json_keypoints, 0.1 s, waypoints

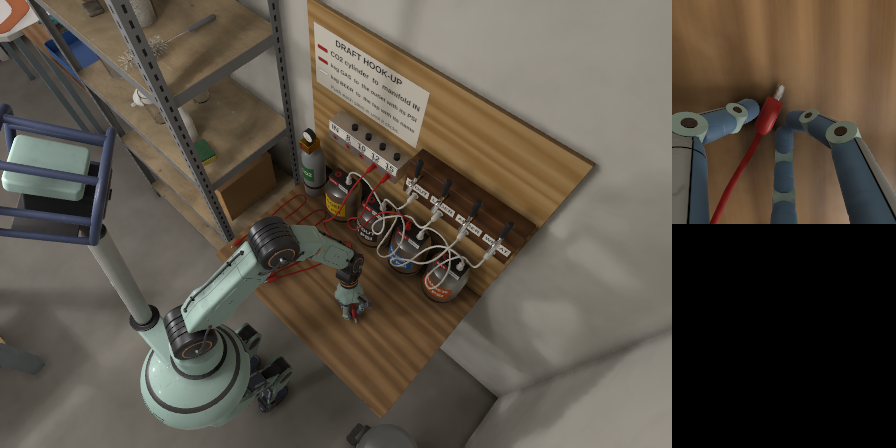R 366 -236 19, -26 -28 -93, -82 58 5, 20, tips 0 -34 147, 9 5 147, -8 5 146. Base. Camera 4 -505 1444, 36 33 -87, 68 -74 0
{"arm": {"points": [396.7, -202.4, 130.4, 382.3, -247.4, 18.3, 349.8, -224.4, 20.4], "thumb": [0.0, -34.1, 146.7], "index": [8.8, 5.0, 146.9], "middle": [-8.3, 4.8, 146.4]}, "base": [0.0, 0.0, 0.000]}

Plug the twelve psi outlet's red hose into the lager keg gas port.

{"arm": {"points": [396.8, -202.5, 130.7, 379.5, -245.5, 18.9, 352.8, -226.7, 20.5], "thumb": [0.0, -29.1, 146.7], "index": [3.8, 2.0, 146.9], "middle": [-4.3, 2.8, 146.4]}, "base": [-0.3, 0.0, -0.001]}
